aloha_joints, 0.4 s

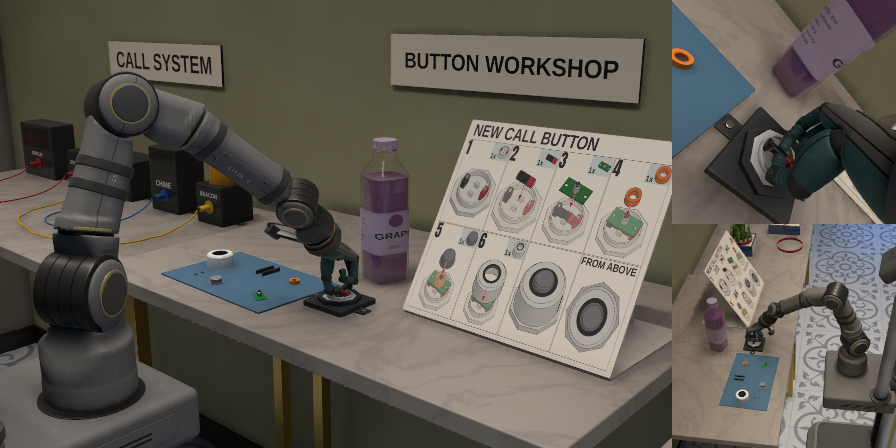R joints 155 -17 139 117 55 20 -56, 509 -71 18, 0 0 -100, 100 -5 0, 0, tips 15 29 90, 16 46 91, 5 38 54. Torso joints 518. Base. Camera -470 -984 513, 70 66 -26, 68 -73 -1
[2.712, -0.295, 2.421, 2.044, 0.960, 0.355, -0.985, 0.00, 0.015, 0.029, 0.090, 0.016, 0.046, 0.091, 0.005, 0.038, 0.054, 0.518, 0.000, 0.000, 0.000]

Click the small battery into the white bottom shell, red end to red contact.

[2.707, -0.292, 2.419, 2.048, 0.955, 0.353, -0.980, 0.07, 0.015, 0.026, 0.090, 0.016, 0.049, 0.091, 0.005, 0.038, 0.054, 0.518, 0.000, 0.000, 0.000]
